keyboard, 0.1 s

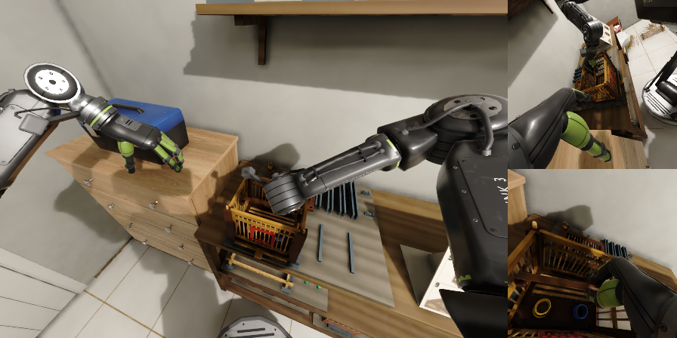R 82 453 318, -14 99 6, 59 3 81, 0, tips 15 41 124, 24 50 126, 6 50 125, -10 43 56, -22 42 51. L -256 291 327, 0 100 0, -100 0 -9, 96, tips 15 12 123, 21 -106 124, 4 -106 125, -13 -107 122, -28 -104 102. Base. Camera 1426, 0 67 74, 100 0 0

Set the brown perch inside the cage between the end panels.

R> f3 w1 e1
